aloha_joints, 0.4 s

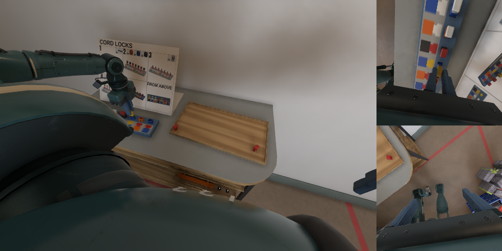R joints 98 50 -76 125 -74 103 -103, 343 -176 1032, 0 0 -100, 0 -100 0, 110. L joints 63 101 -83 100 92 -70 -67, 300 559 839, 0 -1 -100, 91 41 0, 13. Torso joints 355. Base. Head 40 48. Camera 90 50 1281, 52 43 -74, 64 -77 0
[1.103, 1.754, -1.448, 1.740, 1.611, -1.222, -1.170, 0.12, 1.716, 0.880, -1.330, 2.181, -1.287, 1.802, -1.796, 1.00, 0.355, 0.000, 0.000, 0.000, 0.690, 0.837]

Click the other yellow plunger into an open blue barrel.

[1.084, 1.740, -1.470, 1.728, 1.605, -1.182, -1.168, 0.00, 1.716, 0.880, -1.330, 2.181, -1.287, 1.802, -1.796, 1.00, 0.355, 0.000, 0.000, 0.000, 0.690, 0.837]
